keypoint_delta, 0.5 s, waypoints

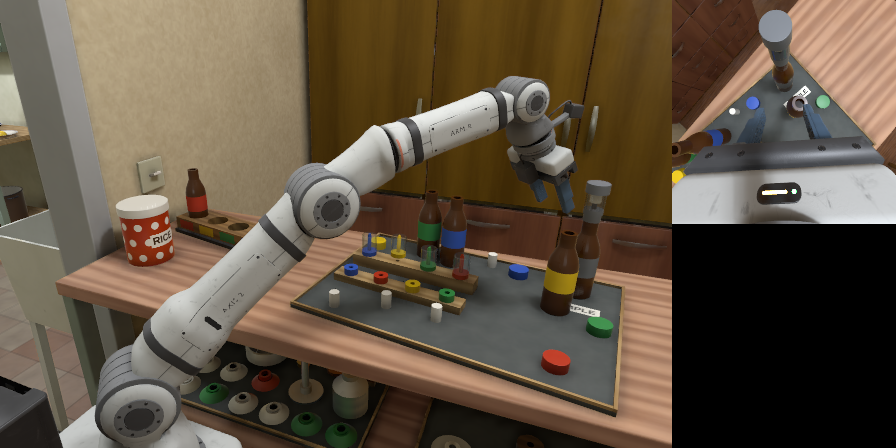R 409 295 832, 48 86 20, 37 1 -93, 54. Base. Camera 1662, 0 38 93, 100 1 0

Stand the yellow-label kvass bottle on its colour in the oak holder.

R530533485508499496502499494 B500500500
